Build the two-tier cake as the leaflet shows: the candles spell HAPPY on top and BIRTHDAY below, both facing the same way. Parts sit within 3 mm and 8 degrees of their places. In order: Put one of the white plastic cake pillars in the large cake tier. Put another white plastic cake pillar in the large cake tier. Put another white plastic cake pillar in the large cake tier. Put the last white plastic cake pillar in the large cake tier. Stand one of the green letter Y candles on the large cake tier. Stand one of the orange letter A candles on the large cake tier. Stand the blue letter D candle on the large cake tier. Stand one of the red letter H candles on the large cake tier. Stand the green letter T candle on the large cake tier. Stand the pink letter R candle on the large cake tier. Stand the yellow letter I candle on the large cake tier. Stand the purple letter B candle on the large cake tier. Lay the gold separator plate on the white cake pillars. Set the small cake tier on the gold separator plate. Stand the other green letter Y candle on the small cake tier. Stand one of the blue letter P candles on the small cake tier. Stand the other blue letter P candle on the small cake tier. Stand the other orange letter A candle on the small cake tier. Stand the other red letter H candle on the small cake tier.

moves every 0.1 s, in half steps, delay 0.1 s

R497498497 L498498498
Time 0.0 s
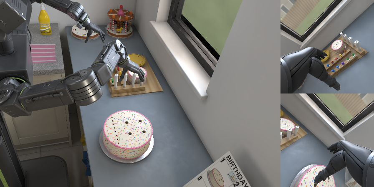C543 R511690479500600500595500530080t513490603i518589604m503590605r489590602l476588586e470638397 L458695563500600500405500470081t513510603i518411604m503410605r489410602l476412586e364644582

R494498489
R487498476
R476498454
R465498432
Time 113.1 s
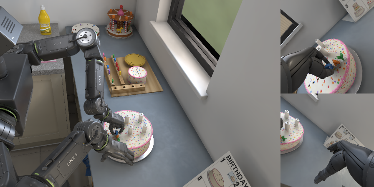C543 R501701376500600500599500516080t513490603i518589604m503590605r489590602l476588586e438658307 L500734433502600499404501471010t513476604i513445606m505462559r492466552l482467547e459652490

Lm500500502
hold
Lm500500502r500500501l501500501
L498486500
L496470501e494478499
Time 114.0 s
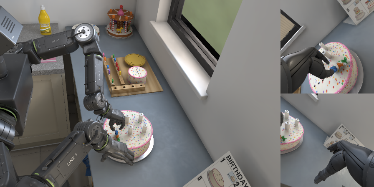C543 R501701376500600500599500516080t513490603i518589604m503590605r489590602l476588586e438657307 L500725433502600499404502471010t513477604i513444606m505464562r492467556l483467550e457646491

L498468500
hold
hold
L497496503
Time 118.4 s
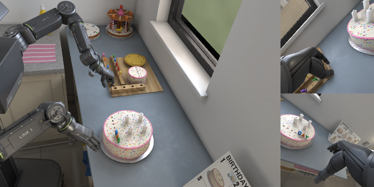C543 R470701390500600500600500502080t513490603i518589604m503590605r489590602l476588586e398657330 L483728512501600499402501479010t513477604i513444606m505464562r492467556l483467550e417660566

L510516641500494500500
L510516639500496500500e428540546
L510514639500496500500
L510514641502496500500
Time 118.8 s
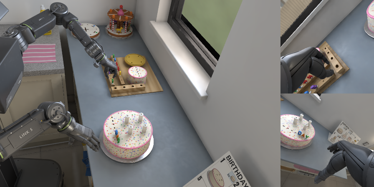C543 R470701390500600500600500501080t513490603i518589604m503590605r489590602l476588586e398657330 L485731535500600499403500477010t513477604i513444606m505464562r492467556l483467550e404666575

L510514641502496500500
L512514641502496500500
L512514639500494500500
L510514639
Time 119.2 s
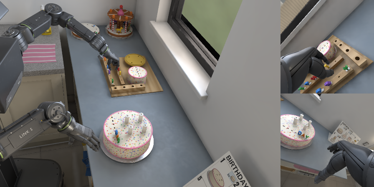C543 R470701390500600500600500501080t513490603i518589604m503590605r489590602l476588586e398657330 L488734558500600499403500475010t513477604i513444606m505464562r492467556l483467550e396670578

L510514639502496500500
L509514637502496500500e502500498
L509514629502496500500
L508516603
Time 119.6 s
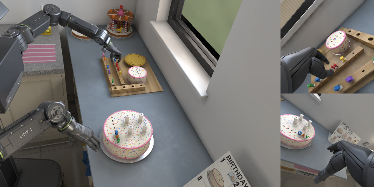C543 R470701390500600500600500501080t513490603i518589604m503590605r489590602l476588586e398657330 L489737581499600499404499473010t513477604i513444606m505464562r492467556l483467550e395671579

L505522572
L502520538502498500500
L499514516
L499508504
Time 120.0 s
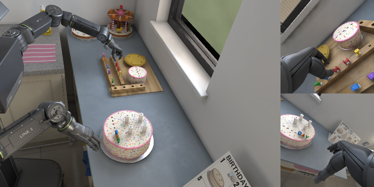C543 R470701390500600500600500501080t513490603i518589604m503590605r489590602l476588586e398657330 L490740590500600499404499472010t513477604i513444606m505464562r492467556l483467550e397672578

hold
hold
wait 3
L497496497
L499496494
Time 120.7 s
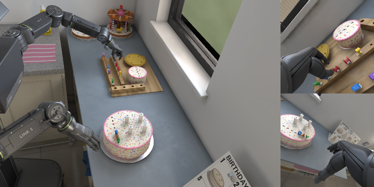C543 R470701390500600500600500501080t513490603i518589604m503590605r489590602l476588586e398657330 L490741590500600499404499471010t513477604i513444606m505464562r492467556l483467550e397672578

hold
hold
hold
hold
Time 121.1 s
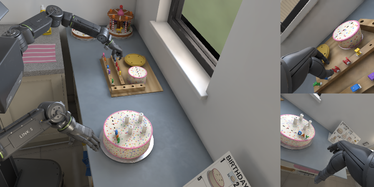C543 R470701390500600500600500501080t513490603i518589604m503590605r489590602l476588586e398657330 L491741590500600499404499471010t513477604i513444606m505464562r492467556l483467550e398672578

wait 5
L498516498502498500500t500498500i500504499
L498532498t500494499i501508498m500500498r500499498l500500499
L498548498t500498499i500503499m499500500r500499500l500500501
L498552498t500495499i501505499m500500499r500500499l500500499
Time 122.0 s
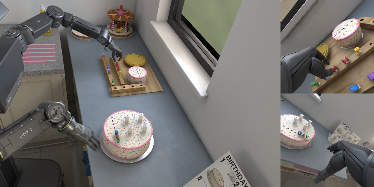C543 R470701390500600500600500501080t513490603i518589604m503590605r489590602l476588586e398657330 L491745590500600500404500471004t513473604i513450604m505464561r492466555l482467549e399673577

L498540498t500498501i500501501m500500501r500500501l500500501
L498524498
L498510498t500498501i500502501
Lt500495500i501504500
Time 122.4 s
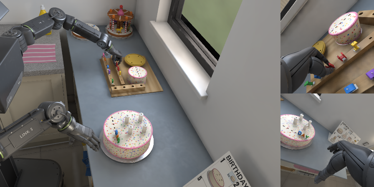C543 R470701390500600500600500501080t513490603i518589604m503590605r489590602l476588586e398657330 L491750590500600500404500471001t513471605i513451605m505464562r492466555l482467550e401674577

Lt500494500i501505500
L498500498t500497499i500502499
Lt501494497i501507497m500500499r500500498l500500499
Lm500500497l500500498
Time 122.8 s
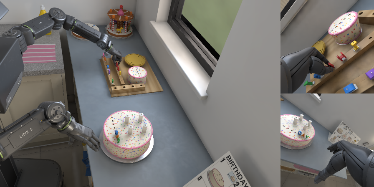C543 R470701390500600500600500501080t513490603i518589604m503590605r489590602l476588586e398657330 L491750590500600500404500470000t513470605i514452606m505464562r492466555l482467550e401675577

Lt500492498i501508498r500500497
Lm500500497l501500498
hold
Lt501492498m500500497r500500498l500500498
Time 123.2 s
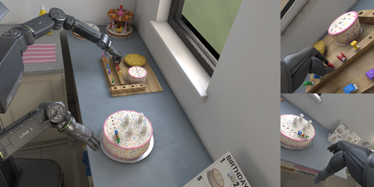C543 R470701390500600500600500501080t513490603i518589604m503590605r489590602l476588586e398657330 L491750590500600500404500470000t513469605i513453606m505464558r492466552l483467547e401675577

hold
hold
L498482498m500499499r500499498l500499499
L498464498
L499438496500500498500
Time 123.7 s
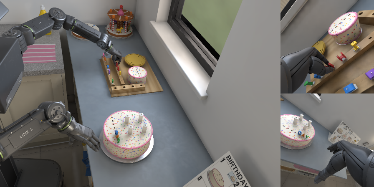C543 R470701390500600500600500501080t513490603i518589604m503590605r489590602l476588586e398657330 L491749590500600500404500470000t513469605i513453606m505463556r492465550l482466546e400674577

L499422486
L500418453
L501428418
L505446389
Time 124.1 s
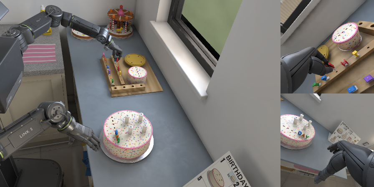C543 R470701390500600500600500501080t513490603i518589604m503590605r489590602l476588586e398657330 L491736584501600500404501470000t513469605i513453606m505463556r492465550l482466546e396671578

L505468372
L505480364e530482487
L505486360500502498500
L504488358
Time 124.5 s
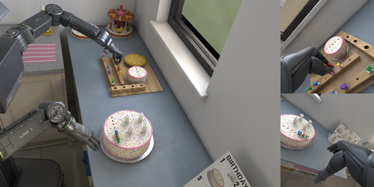C543 R470701390500600500600500501080t513490603i518589604m503590605r489590602l476588586e398657330 L492732562501600500404501470000t513469605i513453606m505463556r492465550l482466546e399669577

L504488358
L504490358
L504488358500502500500e569482460
L504488358e574480453
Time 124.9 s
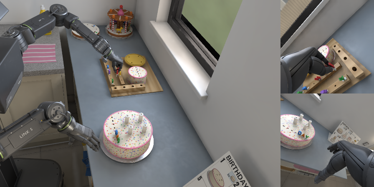C543 R470701390500600500600500501080t513490603i518589604m503590605r489590602l476588586e398657330 L493730539501600501404501471000t513469605i513453606m505463556r492465550l482466546e408667572

L505488360e576480447
L505488360500502498500e577484440
L505490360e581484429
L505490360
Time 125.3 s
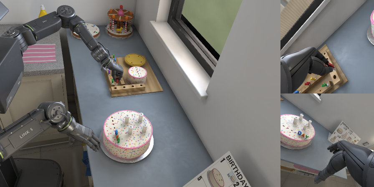C543 R470701390500600500600500501080t513490603i518589604m503590605r489590602l476588586e398657330 L494729516502600501404502472000t513469605i513453606m505463556r492465550l482466546e421664563

L505490360
L505488360
L504488358500502498500e571478395
L505488360e565470386
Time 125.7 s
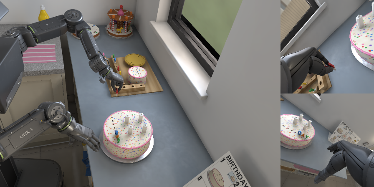C543 R470701390500600500600500501080t513490603i518589604m503590605r489590602l476588586e398657330 L496727493502600501404502472000t513469605i513453606m505463556r492465550l482466546e434662548

L505488360e557464377
L505488362e549466369
L503490362e538464365
L503488362500502498500e530472363
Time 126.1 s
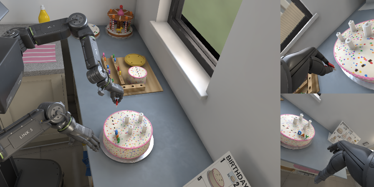C543 R470701389500600500600500501080t513490603i518589604m503590605r489590602l476588586e398657330 L497726469503600501404503473000t513469605i513453606m505463556r492465550l482466546e442656527

L503488362e522488366
L503488364e515504372
L503490372e509516381
L503504399
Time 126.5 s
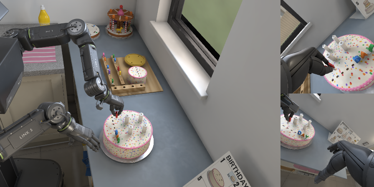C543 R470701389500600500600500501080t513490603i518589604m503590605r489590602l476588586e398657330 L498724447503600502404503473000t513469605i513453606m505463556r492465550l482466546e445654506

L499516431e505536438
L498520464
L499516486
hold
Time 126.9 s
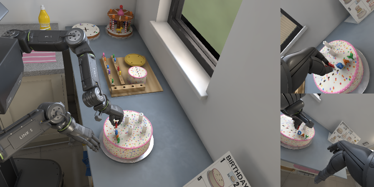C543 R470701389500600500600500501080t513490603i518589604m503590605r489590602l476588586e398657330 L498727437503600501404503474000t513469605i513453606m505463556r492465550l482466546e446659498

L498502500500502498500
hold
hold
hold
